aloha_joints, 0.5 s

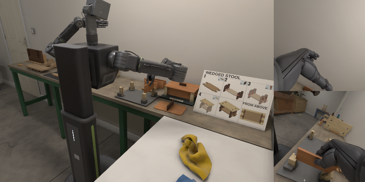R joints 67 62 -76 105 117 -68 -44, 415 -184 136, -28 7 -96, 13 99 3, 3, tips 12 31 105, 19 45 105, 4 47 106, -8 34 55, -18 32 50. L joints 36 81 12 126 92 -49 105, 436 251 564, 38 -92 -9, -92 -39 1, 81, tips 13 10 103, 18 -89 104, 3 -89 105, -11 -90 102, -24 -88 86. Torso joints 723. Base. Camera -702 -812 617, 77 51 -39, 55 -83 0
[0.621, 1.412, 0.205, 2.203, 1.600, -0.854, 1.839, 1.00, 0.013, 0.010, 0.103, 0.018, -0.089, 0.104, 0.003, -0.089, 0.105, -0.011, -0.090, 0.102, -0.024, -0.088, 0.086, 1.165, 1.086, -1.323, 1.840, 2.035, -1.183, -0.764, 0.03, 0.012, 0.031, 0.105, 0.019, 0.045, 0.105, 0.004, 0.047, 0.106, -0.008, 0.034, 0.055, -0.018, 0.032, 0.050, 0.723, 0.000, 0.000, 0.000]

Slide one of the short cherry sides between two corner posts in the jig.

[0.624, 1.416, 0.198, 2.202, 1.601, -0.849, 1.839, 1.00, 0.013, 0.010, 0.103, 0.018, -0.089, 0.104, 0.003, -0.089, 0.105, -0.011, -0.090, 0.102, -0.024, -0.088, 0.086, 1.139, 1.077, -1.331, 1.823, 2.024, -1.166, -0.789, 0.00, 0.019, 0.070, 0.079, 0.015, 0.025, 0.094, 0.004, 0.027, 0.093, -0.008, 0.034, 0.053, -0.017, 0.033, 0.048, 0.723, 0.000, 0.000, 0.000]
